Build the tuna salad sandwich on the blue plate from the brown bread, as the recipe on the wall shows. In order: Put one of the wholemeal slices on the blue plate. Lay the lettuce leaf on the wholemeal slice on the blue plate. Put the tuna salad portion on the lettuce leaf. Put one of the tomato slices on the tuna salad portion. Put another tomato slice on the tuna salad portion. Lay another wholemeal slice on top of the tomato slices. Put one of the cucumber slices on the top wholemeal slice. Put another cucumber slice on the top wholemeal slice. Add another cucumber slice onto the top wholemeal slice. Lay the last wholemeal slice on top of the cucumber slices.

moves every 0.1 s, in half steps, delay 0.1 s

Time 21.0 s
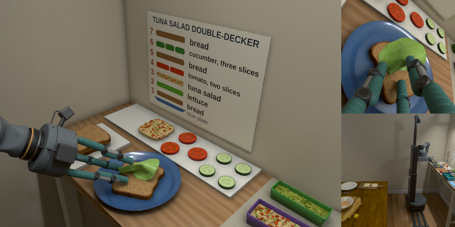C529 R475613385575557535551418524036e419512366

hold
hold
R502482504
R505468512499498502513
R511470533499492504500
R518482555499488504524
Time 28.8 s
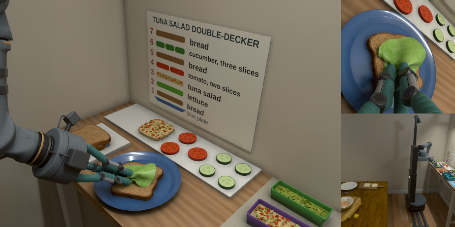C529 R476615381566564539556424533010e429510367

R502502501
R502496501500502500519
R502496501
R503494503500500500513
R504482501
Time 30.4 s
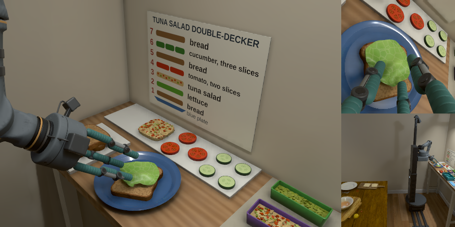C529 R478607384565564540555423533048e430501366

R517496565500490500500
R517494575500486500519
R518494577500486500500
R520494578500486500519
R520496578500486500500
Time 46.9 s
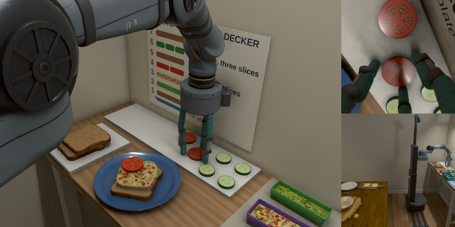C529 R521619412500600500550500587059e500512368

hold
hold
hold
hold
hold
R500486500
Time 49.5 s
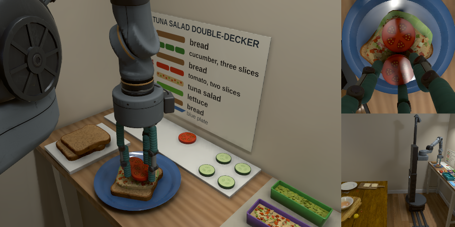C529 R487609381500600499525501597050e482479364

R500520500
R500516500500500500511
R500508503500500500500
hold
R500500500
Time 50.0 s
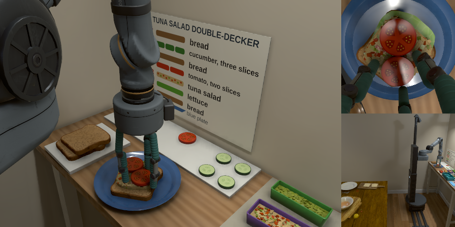C529 R487613381500600500526500597061e482481366

hold
hold
R500482500
R495464503500502500508
R477456520500506500500
R457460540499512502520
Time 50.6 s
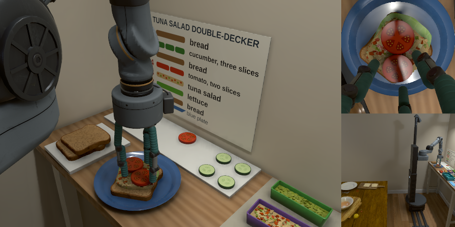C529 R485606382500600501528499596066e480476363

R444476555497516500500
R438494562496518502519
R436504564497520503500
R436506564499520502518
R436504564499520502500
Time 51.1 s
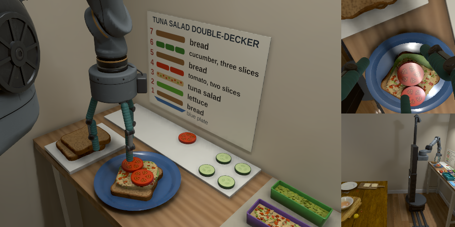C529 R469604399499600497545503589096e466480369

R436504564499518502519
R438506562500518503500
R439508561502520501520
R440512559502520501500
R443516556500516503500
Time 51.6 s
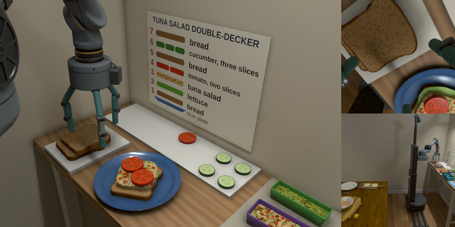C529 R451606416498600496561505579127e453492375

R459520541499510502500
R476520527502506501500
R491512513
hold
hold
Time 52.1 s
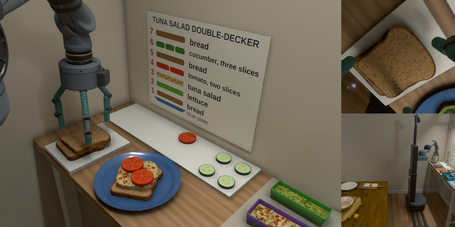C529 R445610422497600496565505576128e449501377

hold
R499500502
R499506502500502500500
R496516502498508499500
R496526502500512500495
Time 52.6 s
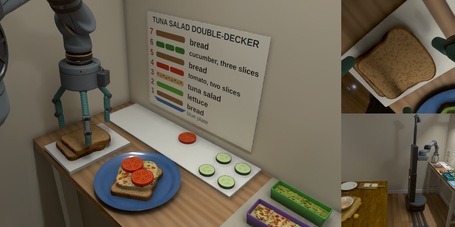C529 R445611422497600496567505574128e449503378

R496534502500510500500
R499526502500504500485
hold
R502500501
R502498501501500498489
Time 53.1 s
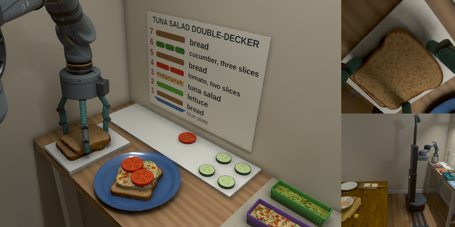C529 R444616423496600496570505571112e449507378

hold
R499502502500500500500
hold
R500502500500500500490
hold
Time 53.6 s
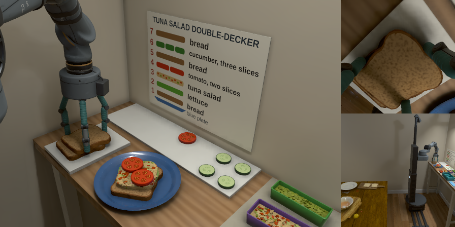C529 R444616423497600496570505571101e449507378

R500502500500500500490
R500502500500500500490
R500500500500500500490
hold
hold
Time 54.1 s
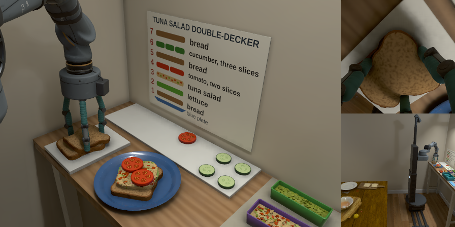C529 R444616423497600496570505571081e449507378

hold
hold
R500484500
R501464498
R511444491500496500500
R525434477500490500500
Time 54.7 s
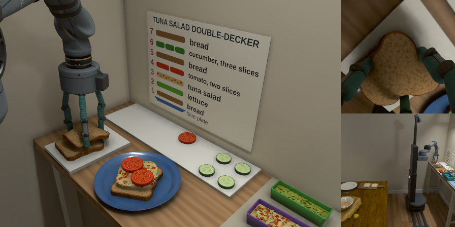C529 R445611422497600496570505571080e449503378

R551452457501482498500
R571480437501474498500
R577496429501472498500
R580500429501470498500
R579502428501470498500
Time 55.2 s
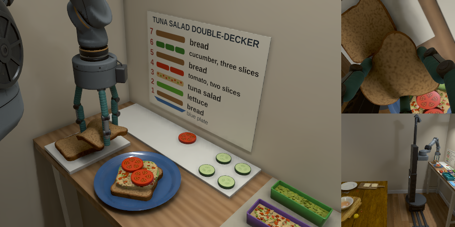C529 R461603408498600499553502585080e458485372

R576502428500472497500
R573500431500472497500
R567500439501474498500
R549500453500482500500
R532500469498488499500
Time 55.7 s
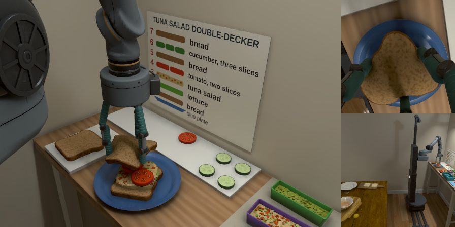C529 R481603390499600501529499596080e474476365

R515502486
R504502495
hold
hold
R500512500
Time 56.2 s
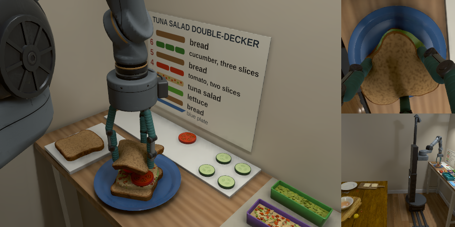C529 R483603387500600500526500597080e478475363

R500526500
R500534500
R501534498500500500512
R501522498
R502510501500500500521
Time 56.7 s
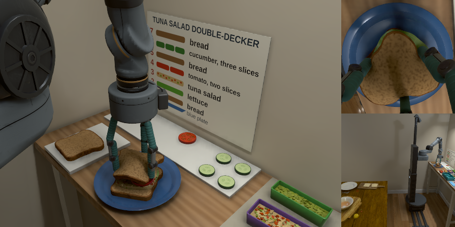C529 R484611387500600500526500597089e479481367

R500504500
R500504500500500500517
R500504500
R500506500500500500517
R500508500
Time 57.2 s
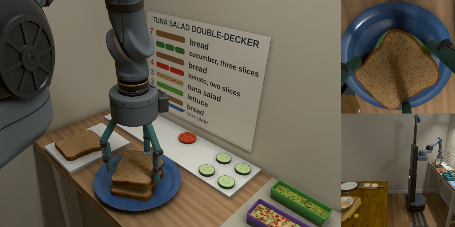C529 R484612387500600500526500597116e479482367

R500508500
hold
hold
hold
R500482500
R504462501501500498490
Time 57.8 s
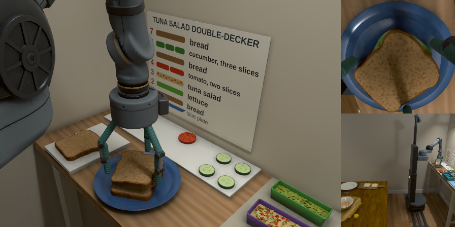C529 R484613387500600500526500597124e479483368

R521452503507498492500
R540450506511494488478
R549464505512494486500
R552482508512494486500
R549492511512494489486
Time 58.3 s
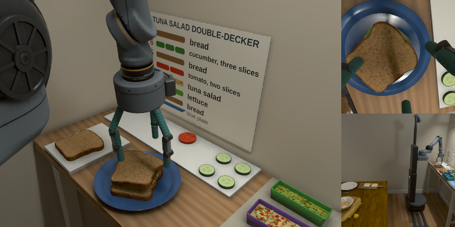C529 R491602388507599507522491597105e479473362

R550492509512494492500
R554492508515492495480
R560492507517492496500
R566496507517490502482e548508470
R572506509517488504500e572516475
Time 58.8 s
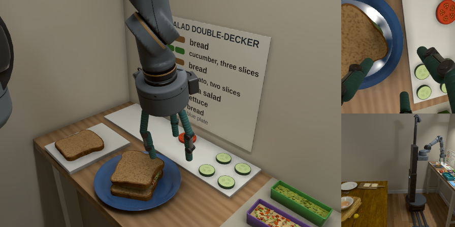C529 R507600391512597523514475596077e487474355

R574522509518488507487
R572544512513490506500
R559552512509494505500
R536544510
R518530507
